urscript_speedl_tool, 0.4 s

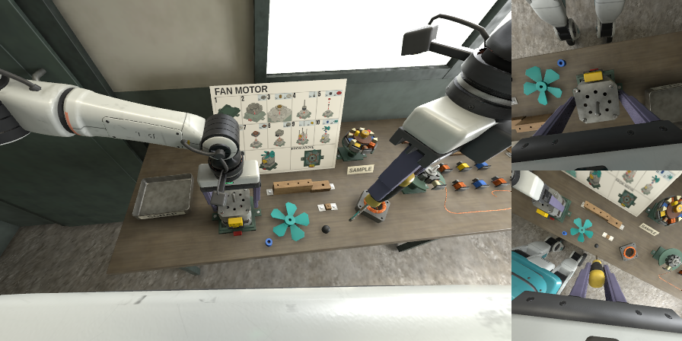R 224 271 162, 0 100 0, 90 0 43, 28. L -58 478 229, 0 100 0, -100 0 -10, 104. Base. Head -1 54. Camera 1355, 0 81 59, 100 0 0

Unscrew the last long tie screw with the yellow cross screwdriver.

speedl(in_tool([0.001, -0.002, 0.001, 0.00, 0.00, 0.00]), a=5) # right
rq_move(255) # right
speedl(in_tool([0.000, 0.000, -0.064, 0.00, 0.00, 0.00]), a=5) # left
rq_move(48) # left
set_base([0.000, 0.000, 0.000])
set_head([0.00, 0.00])
